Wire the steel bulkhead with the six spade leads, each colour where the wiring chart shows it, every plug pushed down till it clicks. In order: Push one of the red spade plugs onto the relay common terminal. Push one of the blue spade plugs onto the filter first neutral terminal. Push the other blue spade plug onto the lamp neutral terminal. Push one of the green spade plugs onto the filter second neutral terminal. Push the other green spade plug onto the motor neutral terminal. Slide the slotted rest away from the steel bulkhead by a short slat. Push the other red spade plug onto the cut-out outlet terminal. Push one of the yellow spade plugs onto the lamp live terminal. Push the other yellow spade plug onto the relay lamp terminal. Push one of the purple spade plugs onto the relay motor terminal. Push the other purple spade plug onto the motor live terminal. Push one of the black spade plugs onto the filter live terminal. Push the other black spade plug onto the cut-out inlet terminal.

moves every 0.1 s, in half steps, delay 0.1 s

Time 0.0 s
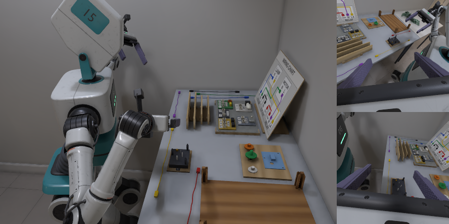C528 R485622458520547586598499478128e433650375 L456598560538558428437460434128e409622642

hold
R500496500 L500496500e500496500
R500484500e500484500 L500484500e500484500
R500468500e500468500 L500468500e500468500
R500454500e501454499 L500454500e492452500
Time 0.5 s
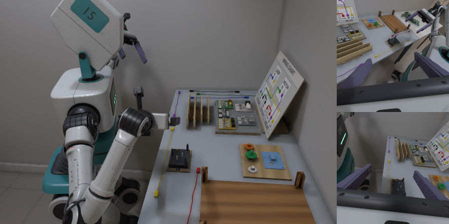C528 R485618458520547586598499478128e433646375 L456594560539558428437460434128e409618642

R500446500e501446496 L500446500e479438502
R500450500e501450496 L500450500e483442500
R500462500e500462500 L500462500e500462500
R500464500e499466501 L501462499e503466500
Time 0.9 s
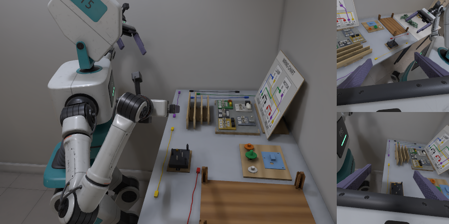C528 R485607458520547586598499478128e434635374 L456583560538558428437460433128e406607642

R500460500e500460500 L501460499e500460500
R500462500e500462500 L500460500e503462500
R500464500e501464501 L500464500e506466500
R500472500e499472504 L500470500e517478500
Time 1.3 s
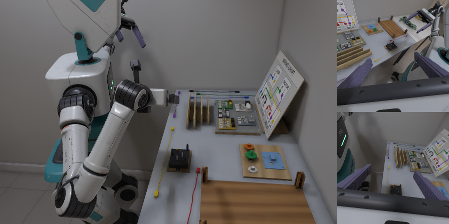C528 R485599458520547586598499478128e434627374 L456575560538558428437460434128e406598642

R500484500e497484506 L500484500e524494498
hold
hold
hold
